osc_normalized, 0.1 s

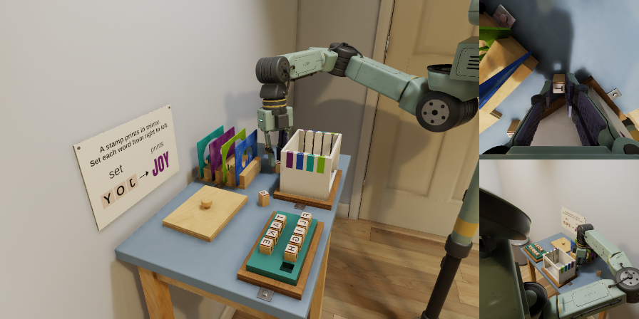R 559 306 41, -11 5 -99, -44 -90 0, 20. Base. Camera 118 951 420, 60 -67 -44, -75 -66 -3

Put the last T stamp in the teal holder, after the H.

[0.000, 0.000, 0.057, 0.000, 0.000, 0.000, 0.76, 0.000, 0.000, 0.000]
